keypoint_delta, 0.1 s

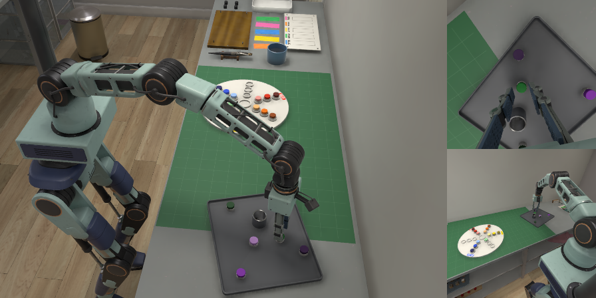R 171 987 700, 4 100 -1, -41 1 -91, 35. Base. Camera 1867, 0 69 72, 100 0 0

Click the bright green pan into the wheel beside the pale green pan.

R500518502 B500500500
